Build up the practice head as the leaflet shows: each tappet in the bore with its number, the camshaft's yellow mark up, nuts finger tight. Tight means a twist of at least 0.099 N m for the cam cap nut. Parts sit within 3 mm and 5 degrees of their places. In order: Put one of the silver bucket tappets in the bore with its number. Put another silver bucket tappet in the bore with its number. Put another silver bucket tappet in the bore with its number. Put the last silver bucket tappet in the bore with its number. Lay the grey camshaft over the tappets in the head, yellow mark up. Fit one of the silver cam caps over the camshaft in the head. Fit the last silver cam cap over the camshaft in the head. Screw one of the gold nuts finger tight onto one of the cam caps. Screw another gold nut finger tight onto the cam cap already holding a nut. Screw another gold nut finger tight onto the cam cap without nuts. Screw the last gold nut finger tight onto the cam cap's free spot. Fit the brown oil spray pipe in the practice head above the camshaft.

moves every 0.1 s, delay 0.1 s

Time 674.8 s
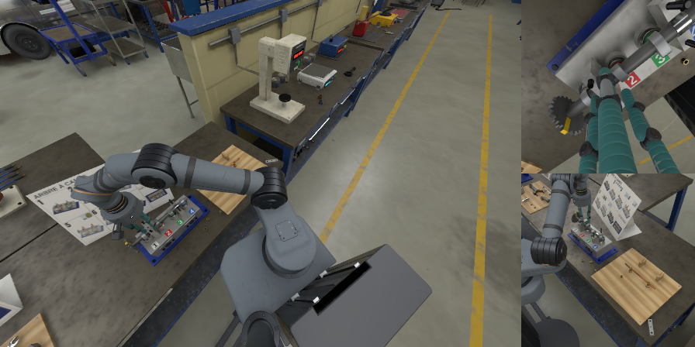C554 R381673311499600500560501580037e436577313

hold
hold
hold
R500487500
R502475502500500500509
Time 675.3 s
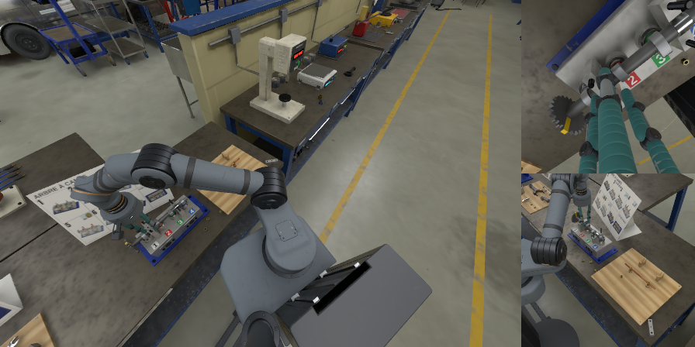C554 R381673311499600500560501580037e436578313

R512469510500498500500
R524472520500496500500
R534485530500494500500
R540500535500493499500
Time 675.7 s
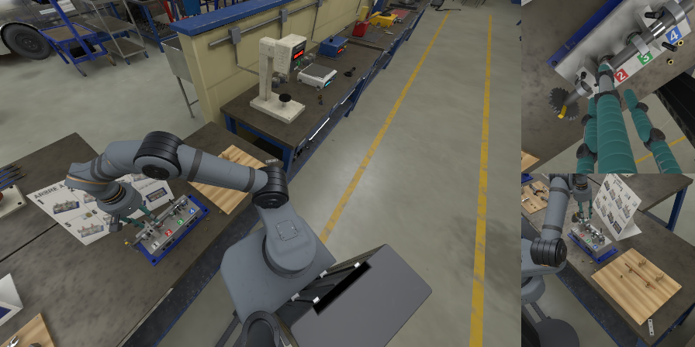C554 R386661316498600500558501582046e443569316

R542507536500493499500
R541507536500493499500e533492520
R542507536500493499500e530494520
R543507536500492499500e531494519
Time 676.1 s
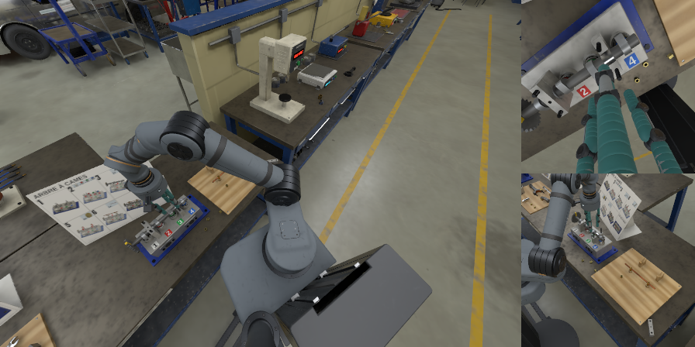C554 R403662331498600500549501587046e457563325

R542506536500492499500
R542507536500493499500
R541507536500493499500
R542508536500493499500
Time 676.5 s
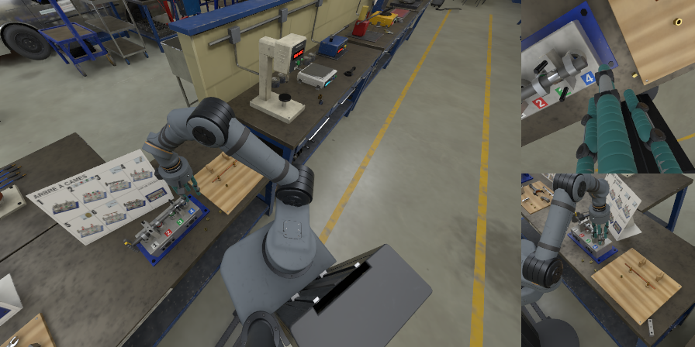C554 R422665346499600500538500593046e470560333

R542507536500493499500
R542507537500493500500
R542507537501493500500
R542507536501493499500
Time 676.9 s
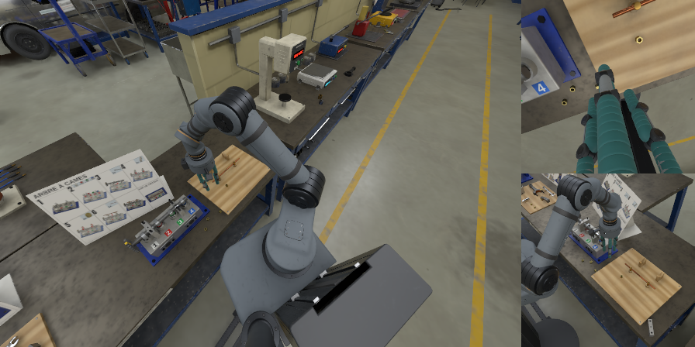C554 R438668360499600500529500596046e482559341

R542507536500492499500
R541507536500492500500
R542507536500493500500e526505519
R542507536501493499500e525509518
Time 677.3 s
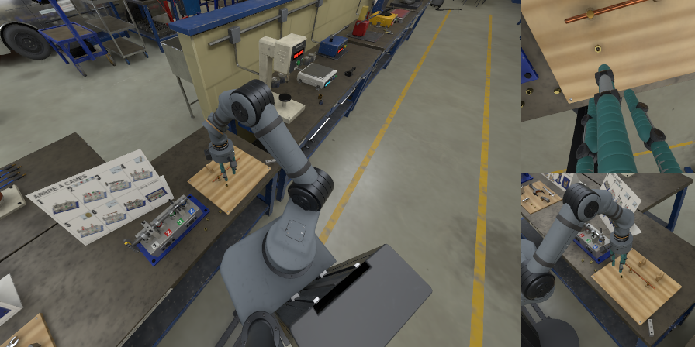C554 R458672378499600500516500599046e492559349

R541507537501493499500
R542507537501493500500
R542508536500493500500
R542507537501492500500
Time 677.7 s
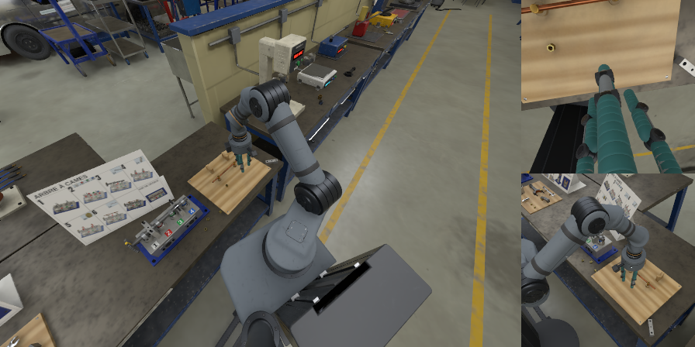C554 R477675394499600500505500600046e503563358

R541507536501492499500
R541507536501493499500
R541507536501493500500
R541508536501493500500
